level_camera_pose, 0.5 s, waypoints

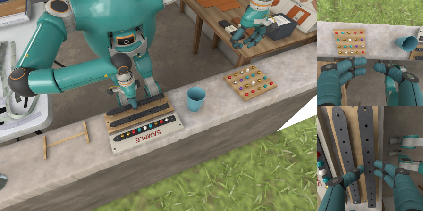R -143 635 455, 1 100 1, -35 -1 94, 20, tips 0 -20 145, 12 17 146, -12 17 146. L 290 433 554, 0 100 0, -93 0 -36, 14, tips 0 16 130, 12 -15 131, -12 -15 131. Base. Camera 679, -4 82 57, 100 5 0
R464659364501600501465499594020t500500500i500500500m500500500 L573608389500600500407500464014t500500500i500500500m500500500 B500500500

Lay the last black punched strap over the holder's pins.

R464661364501600501465499594005t500521491i500483493m500483493 L573608389500600500407500464013i500499500m500499500
